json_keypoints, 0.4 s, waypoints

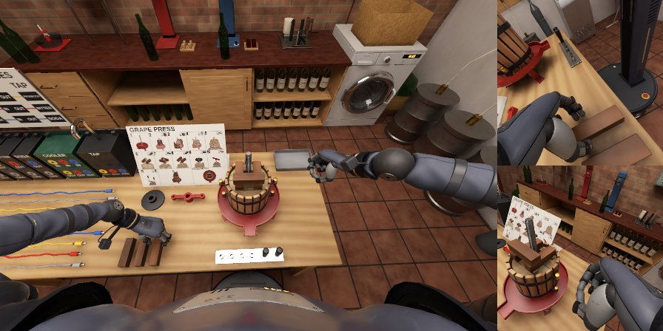R 437 -198 323, -10 38 -92, 97 26 0, 0, tips 18 39 106, 20 51 107, 6 44 68, -10 41 61, -21 40 55. L 303 365 40, -21 9 -97, -2 99 10, 42, tips 14 -18 124, 24 -75 125, 7 -75 125, -10 -40 66, -21 -40 59. Base. Head 0 55. Camera 122 0 832, 57 0 -82, 0 -100 0
{"right": {"points": [449.4, -244.3, 433.5, 427.5, -200.9, 323.3, 446.8, -195.6, 323.4], "thumb": [17.6, 39.4, 105.6], "index": [19.6, 51.1, 107.4], "middle": [6.2, 43.7, 68.3], "ring": [-9.7, 41.4, 61.0], "little": [-21.3, 40.4, 55.2]}, "left": {"points": [328.9, 353.7, 157.1, 302.5, 395.5, 43.5, 304.0, 333.7, 37.3], "thumb": [14.4, -18.1, 124.2], "index": [23.6, -75.2, 125.0], "middle": [6.6, -75.4, 125.3], "ring": [-9.8, -40.2, 65.9], "little": [-21.0, -39.5, 59.1]}, "base": [0.0, 0.0, 0.000], "head": [0.000, 0.960]}

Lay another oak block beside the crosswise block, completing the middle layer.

{"right": {"points": [449.2, -244.3, 433.4, 427.2, -200.9, 323.3, 446.8, -195.6, 323.3], "thumb": [17.5, 40.6, 105.1], "index": [19.5, 49.4, 106.7], "middle": [6.2, 43.8, 68.3], "ring": [-9.8, 41.6, 61.4], "little": [-21.0, 40.4, 55.3]}, "left": {"points": [328.8, 353.2, 138.7, 302.6, 388.8, 24.5, 303.8, 339.6, 19.6], "thumb": [15.0, -24.9, 124.3], "index": [23.6, -68.8, 125.0], "middle": [6.6, -67.2, 125.3], "ring": [-9.8, -40.2, 65.8], "little": [-20.7, -39.6, 59.2]}}
